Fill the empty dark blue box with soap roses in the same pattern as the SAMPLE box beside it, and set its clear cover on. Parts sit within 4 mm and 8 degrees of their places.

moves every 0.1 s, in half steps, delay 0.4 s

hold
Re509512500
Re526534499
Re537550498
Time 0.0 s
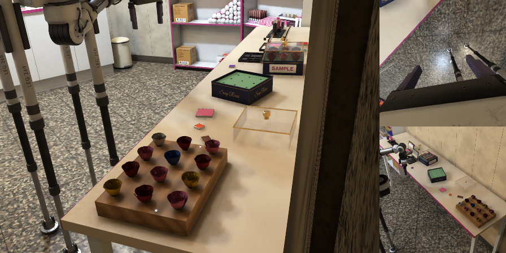C526 R453562599500600500429500430110e411533673

Re533542495
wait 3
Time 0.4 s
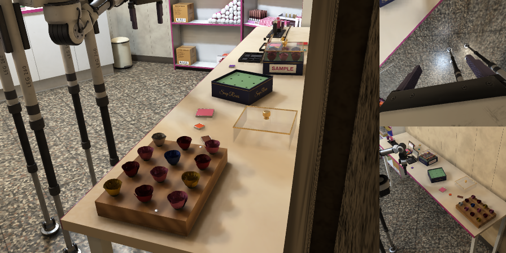C526 R453562599500600500429500430110e415539673

B503499500
B512497500
B525494500
B538491500
B548488500
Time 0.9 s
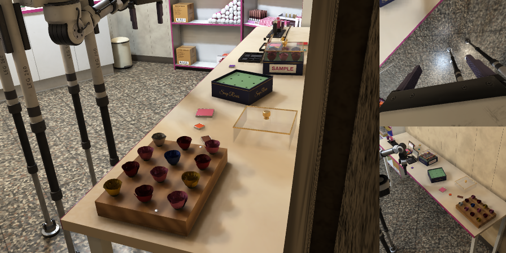C526 R453562599500600500429500430110e418541673

B556485500
B562484500
B566483500
B567483500
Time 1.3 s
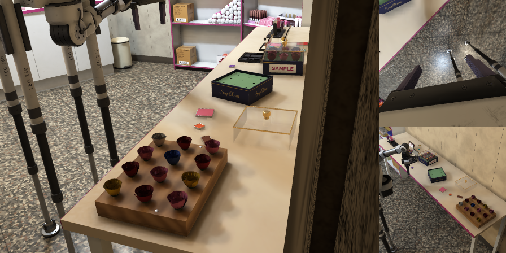C526 R458562592500600500429500430110e422541665

B565484500
B560485500
B552487500
R499500503 B543489500
